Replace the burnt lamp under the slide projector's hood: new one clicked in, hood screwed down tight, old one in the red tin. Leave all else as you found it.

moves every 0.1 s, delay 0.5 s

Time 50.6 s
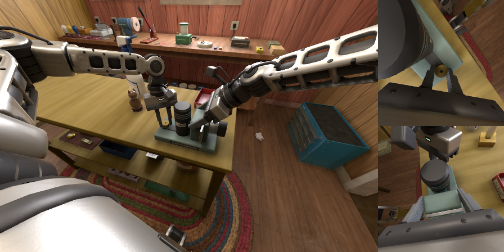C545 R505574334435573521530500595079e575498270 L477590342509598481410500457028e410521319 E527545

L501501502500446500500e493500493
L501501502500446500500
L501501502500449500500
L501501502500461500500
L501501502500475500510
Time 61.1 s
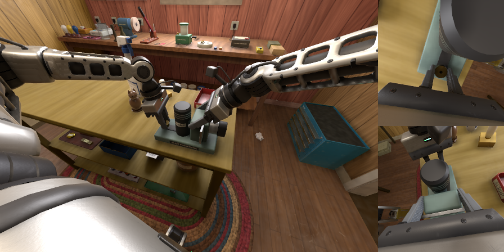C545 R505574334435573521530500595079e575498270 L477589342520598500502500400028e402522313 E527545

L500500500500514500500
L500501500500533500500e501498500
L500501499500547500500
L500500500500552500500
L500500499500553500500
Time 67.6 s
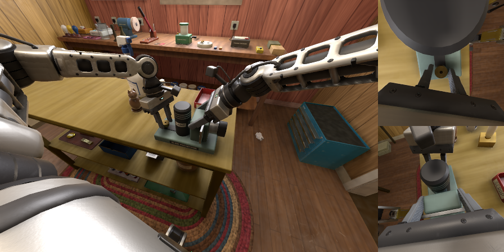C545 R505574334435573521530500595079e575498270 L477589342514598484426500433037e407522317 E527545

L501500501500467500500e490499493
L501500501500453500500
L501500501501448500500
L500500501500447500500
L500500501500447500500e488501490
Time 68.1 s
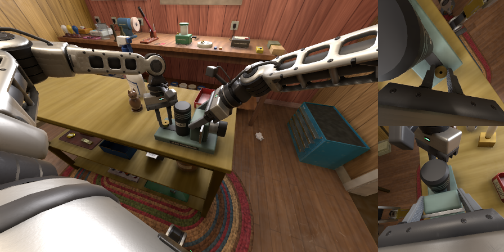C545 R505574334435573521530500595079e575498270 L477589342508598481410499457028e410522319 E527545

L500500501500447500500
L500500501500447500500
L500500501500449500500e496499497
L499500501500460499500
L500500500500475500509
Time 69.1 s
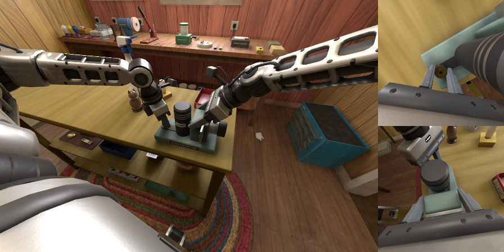C545 R505574334435573521530500595079e575498270 L477589343517598512557500418037e401523312 E527545

L500500500500553500500
L500500499500553500500
L499500499500553500500e513495510
L499500500500554500500
L499500500500552500500
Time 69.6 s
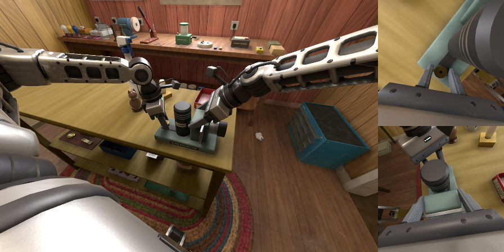C545 R505574334435573521530500595079e575498270 L478589342520598499497500400037e402523313 E527545

L500501499500540500500
L500500500500524499488
L499500501500504499500
L500500501501485500500e496498497
L501499501501467500500
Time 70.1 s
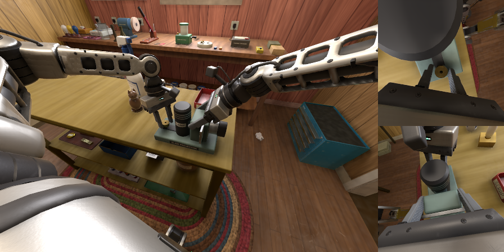C545 R505574334435573521530500595079e575498270 L477589342510598482415500448037e409521318 E527545

L501499501500453500497
L501499501500448500500
L500498501500447500500e486499488
L500498501500447500500
L500497501500447500500
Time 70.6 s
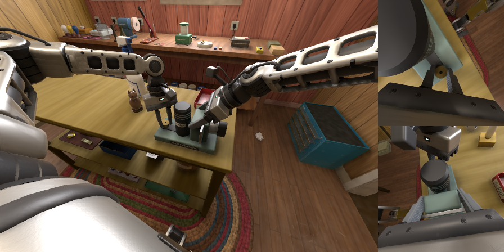C545 R505574334435573521530500595079e575498270 L477589342513598484423500436028e409522318 E527545

L500497501500447500500
L499497501500449500500
L499497501500460500500
L499496500500474500500e501495500
L500496500500487500500
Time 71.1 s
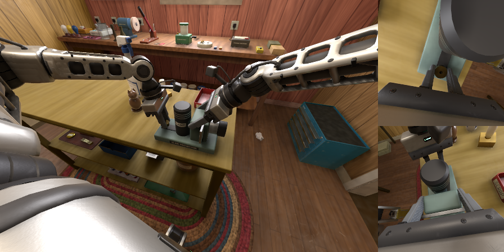C545 R505573334435573521530500595079e575498270 L478589342521598500502500400028e402522312 E527545

hold
hold
L500497499500509500510
L500497499500519500500
L500497499500534500500
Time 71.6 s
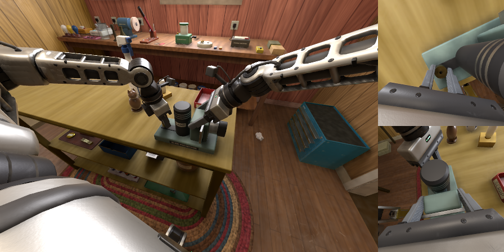C545 R505573334435573521530500595079e575498270 L477589343517598512560500420028e401522312 E527545

L499501499500547500500
L499503499500552500500
L500502499500553500500e508496507
L500501499500553500500
L499501500500553500500
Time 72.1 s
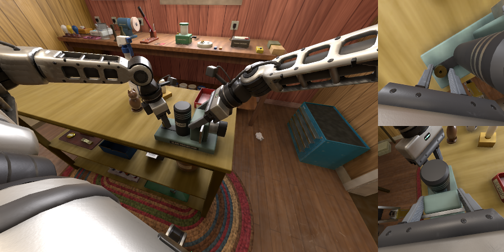C545 R505574334435573521530500595079e575498270 L478588343520598507535500406038e401522312 E527545

L499502499500553500500
L499501500501551500500e517497512
L499501500501540500500
L500500500500525500487
L500500500500504500500
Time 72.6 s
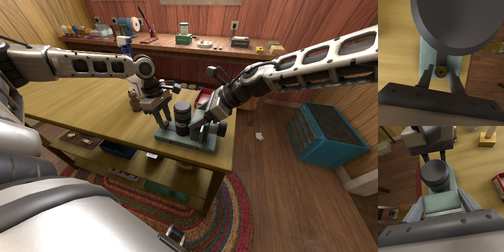C545 R505574334435573521530500595079e575498270 L477589342517598487441500419038e405522316 E527545

L500500500500485500500
L501500501500467500500e488500492
L501499501500454500500
L501499501500448500500
L501499501500447500500e485500488
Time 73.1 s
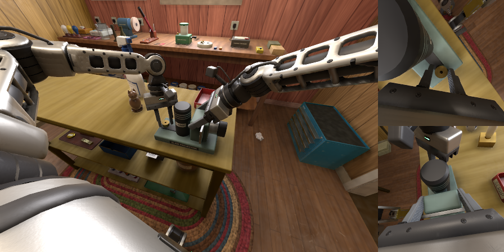C545 R505574334435573521530500595079e575498270 L477589342508598481408500461028e411521319 E527545

L500498501500447500500
L500498501500446500500
L500498501500446500500
L500497501500449500500
L500497501500461500500e501496500
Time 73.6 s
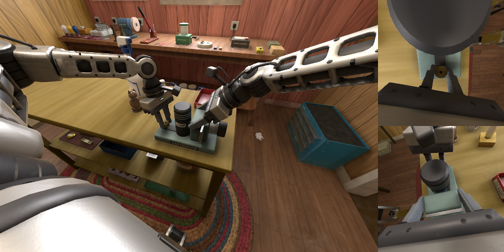C545 R505574334435573521530500595079e575498270 L477589342519598492463500407028e404522314 E527545

L500497500500474500500
L500497500500487500500
L500497500500496500500
hold
hold
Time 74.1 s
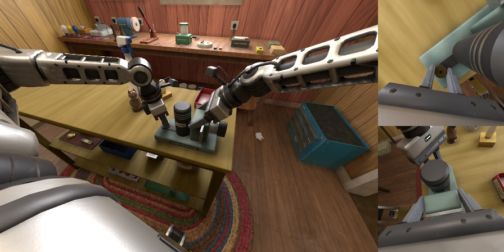C545 R505574334435573521530500595079e575498270 L477589343518598510551500414028e401522312 E527545

L500497500500508500510
L500497500500519500500
L500498499500534500500
L499502498500547501500
L499503499500552501500e504498504
L500502499500553500500
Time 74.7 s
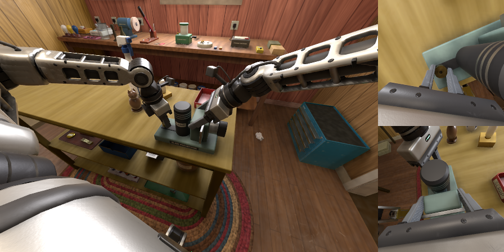C545 R505574334435573521530500595079e575498270 L477589343517598512559500420028e401522312 E527545

L500501499500553500500
L499501499500553500500e514496511
L499501500500554500500
L499501500500551500500
L500502499500540500500
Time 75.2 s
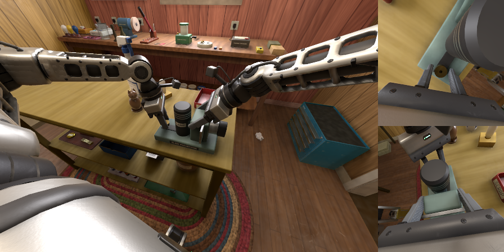C545 R505574334435573521530500595079e575498270 L477589342520598497487500401038e403522313 E527545

L500501500500525500487
L499500501500504500500
L501499501501485499500e495497496
L501499501501467500500
L501499501500453500497
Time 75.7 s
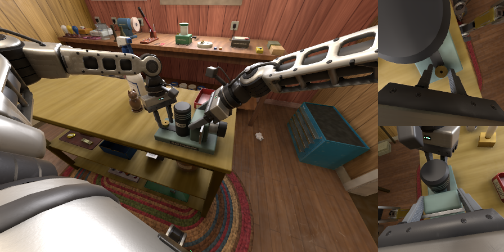C545 R505574334435573521530500595079e575498270 L477589342509598481411500454038e410522319 E527545

L501498501500448499500
L500498501500447500500e485501488
L500498501500447500500
L500499501500447500500
L500499501500447500500
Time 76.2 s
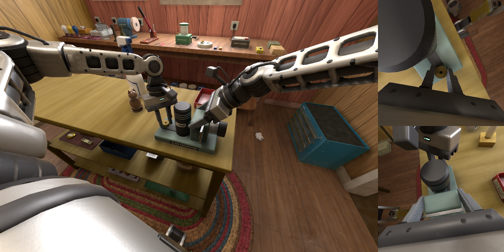C545 R505574334435573521530500595079e575498270 L477589342513598484423499436028e407522317 E527545

L500499501500449500500e497496497
L500499501500460500500
L500499501500473500500
L499500500500487500500
L499501500500496500500
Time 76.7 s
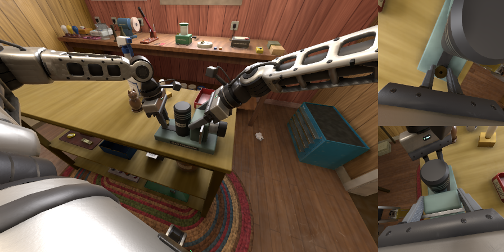C545 R505574334435573521530500595079e575498270 L477589342520598502512500401028e401523312 E527545

hold
L500500500
hold
hold
L500495500
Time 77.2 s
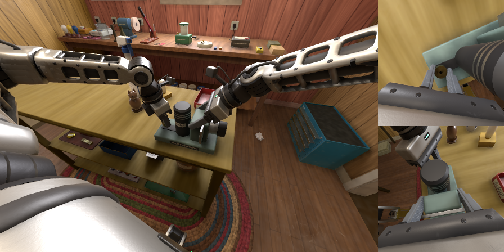C545 R505574334435573521530500595079e575498270 L477588343516598513561501421028e401522312 E527545

L500489500
L500486500
L498488502499502500500
L491495509499507500500
L485503517500511499500
L482509520500514500500
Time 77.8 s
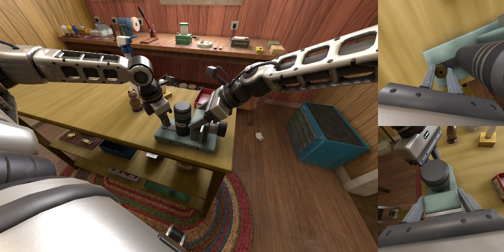C545 R505574334435573521530500595079e575498270 L477586343516598513561501421028e401521312 E527545

L482512520500515500500
L483515519500515500500
L483517517500515500500
L485520516501515500500
L487522513501514500500
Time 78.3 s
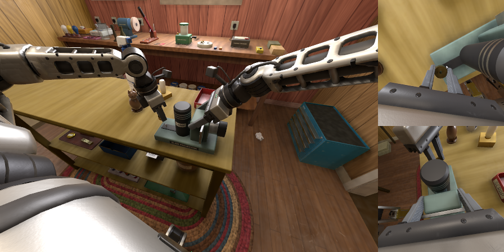C545 R505574334435573521530500595079e575498270 L472585349518598510548500412028e399523309 E527545

L493519508500510500500
L497515503500505500500
L500509500
L500505500500500500518
L500502500500500500500
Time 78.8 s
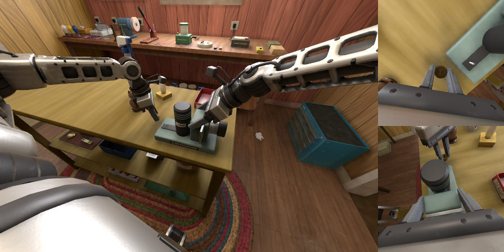C545 R505574334435573521530500595079e575498270 L463595358521598505522500402028e398526309 E527545

hold
hold
hold
hold
L500490500500501501500
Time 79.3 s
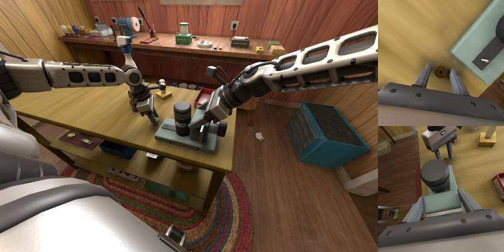C545 R505574334435573521530500595079e575498270 L463599358521598504518500402046e399527310 E527545

L501479499500503501513
L507469496500507503500
L513463491500512506517
L519460487501515507500e512482509
L523462485501516507509
L526464483500516507500
L528466481500515507508
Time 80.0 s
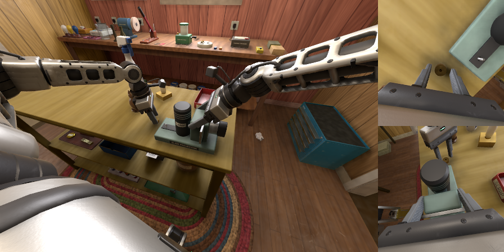C545 R505574334435573521530500595079e575498270 L463593358519598503514500401059e399525310 E527545

L529468481500515506500
L530470480500514506509e528476511
L531473480500508504500e528477509
L531478481e526481507
L524489485e519488505
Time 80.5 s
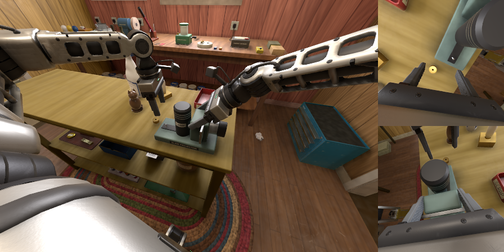C545 R505574334435573521530500595079e575498270 L475572350507600501486502401082e409515317 E527545

L516498490
L508502496
hold
L500500500
hold
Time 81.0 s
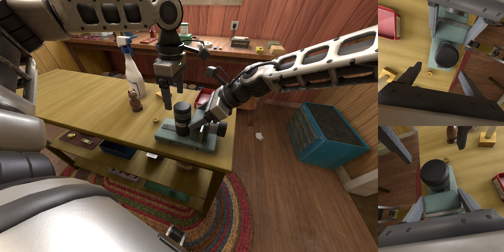C545 R505574334435573521530500595079e575498270 L491558339499600501470500405091e422504321 E527545

L499502500500501500486
L500509500
L501517500499500500500
L500523500
L500525500
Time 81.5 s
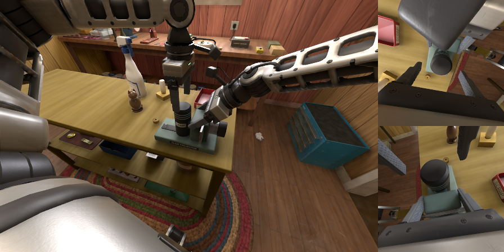C545 R505574334435573521530500595079e575498270 L495558337500600500471500404091e424504322 E527545

L500522500
L500516500
L500509500
L500504500
hold
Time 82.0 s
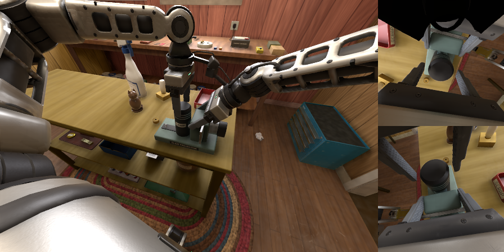C545 R505574334435573521530500595079e575498270 L495567337500600500470500405077e424508323 E527545

hold
L500500500500499500479
hold
hold
hold
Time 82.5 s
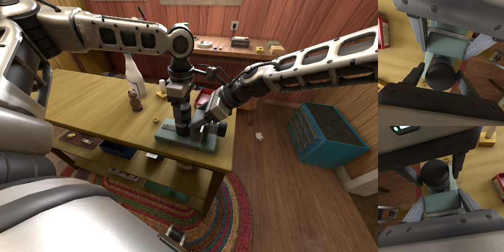C545 R505574334435573521530500595079e575498270 L495572337500600500470500405077e424510324 E527545

hold
L500500501500500500495
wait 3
L500490500e499493497
L500478500e499489496
L500467500e499487495
L500461500e500486495
L500458500e501485494
